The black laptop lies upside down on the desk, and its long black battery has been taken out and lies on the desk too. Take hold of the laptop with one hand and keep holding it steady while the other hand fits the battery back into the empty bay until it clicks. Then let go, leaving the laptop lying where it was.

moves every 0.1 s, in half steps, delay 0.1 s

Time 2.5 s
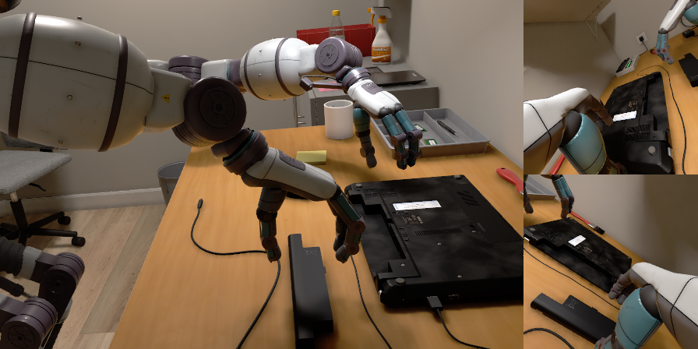C523 R505598409500600500600500498077t521509653i530607655m506607655e377503376 L554595485514596475453529584076t522490653i530394655m506394654e444566583

hold
hold
L500500500
R500504500t500502500i500499500m500498500 L500504500t500498500i500502500m500502500
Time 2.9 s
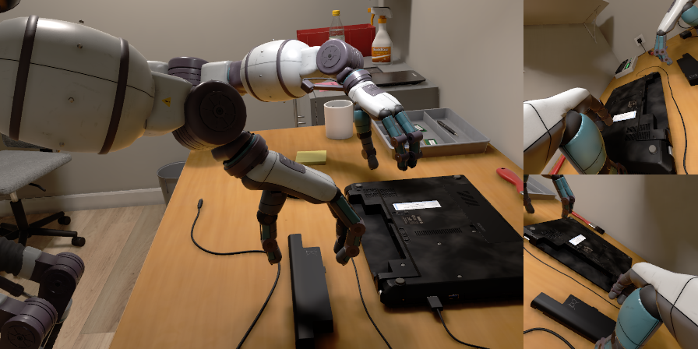C523 R505598409500600500600500498077t521509653i530607655m506607655e377503375 L554595485514596474454529584076t522490653i530394655m506394654e444566583

R499516498t500505500i500496500m500495500 L502514499t500494500i500505500m500506500
R496528498 L502528499502500499500t500491500i500509500m500509500
R496540498499500503500t500505500i500496500m500495500 L502538496t500489500i500510500m500511500
R499544498t500504500i500496500m500495500 L503540498t500489500i500511500m500511500e498510497
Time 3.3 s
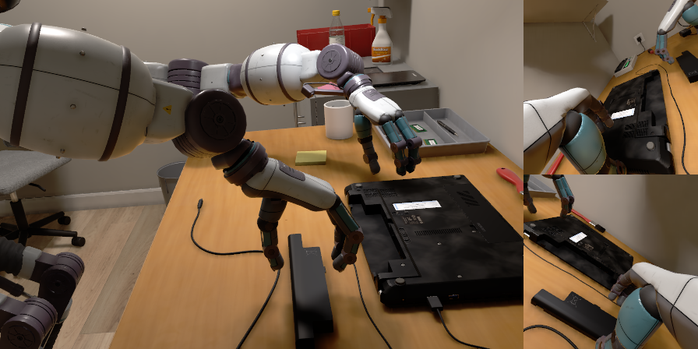C523 R505602409500600500600500498069t522513653i530604655m506603655e377503375 L554599485515596475454529584063t522484653i530400655m506401655e444567583

R500540500t500504500i500496500m500495500 L502534499t500490500i500511500m500511500
R500530500t500504500i500496500m500495500 L501526502t500491500i500505500m500505500
R497520499t500504500i500495500m500495500 L497518499t500498500i500505500m500505500
R500512500t500504500i500495500m500495500 L500514500t500501500i500501500m500501500
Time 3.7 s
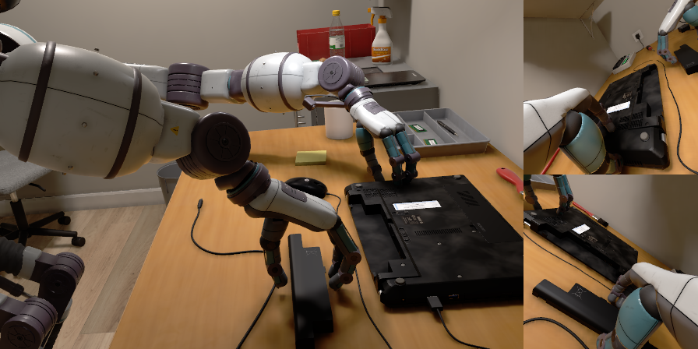C523 R504609409499600500600501498058t522518653i530598655m506596655e380506376 L554605485515596475454529584041t521473653i530411655m506411655e443570582

R502506499t500504500i500494500m500495500 Lt500498499i500503499m500502499
Rt500504500i500494500m499500500
Rt500504500i500494500m500501500 L502514499t501495499i500504499m500504499
R502502499t499500500i500499500m500499500 Lm500504500
